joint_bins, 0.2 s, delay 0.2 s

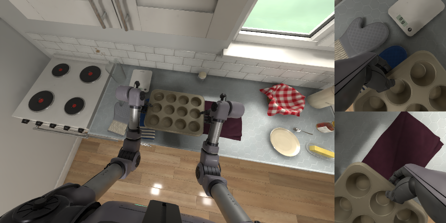R joints 16 -6 104 9 -112 94, 494 -167 126, 8 78 -62, 10 -63 -77, 8, tips 15 43 123, 23 71 125, 5 62 125, -12 65 121, -33 71 109. L joints 16 -6 104 9 -113 95, 493 168 125, 7 -78 -63, -9 -63 77, 8, tips 16 -43 123, 23 -70 125, 5 -62 125, -12 -66 121, -33 -71 109. Torso joints 702. Base. Camera 215 9 797, 36 6 -93, 16 -99 0

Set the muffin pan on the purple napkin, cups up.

128 129 128 129 128 128 0 128 128 128 128 128 128 128 129 128 128 128 128 128 128 128 128 127 128 127 128 128 0 128 128 128 128 128 128 128 128 128 128 128 128 128 128 128 128 127 86 128
